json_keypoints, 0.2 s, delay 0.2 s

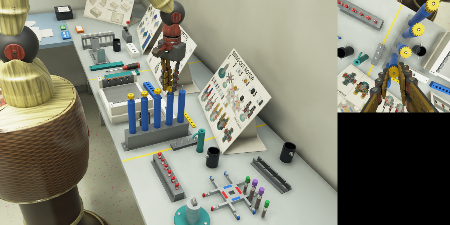R 525 -40 254, 1 0 -100, -51 86 0, 20. Base. Camera 121 -1006 886, 31 75 -59, 93 -36 3
{"arm": {"points": [524.1, -40.3, 374.1, 535.3, -57.6, 254.2, 514.8, -23.0, 254.0]}, "base": [0.0, 0.0, 0.000]}

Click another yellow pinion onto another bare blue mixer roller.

{"arm": {"points": [524.1, -40.2, 368.7, 529.1, -48.9, 248.7, 518.7, -31.3, 248.8]}, "base": [0.0, -0.1, 0.000]}
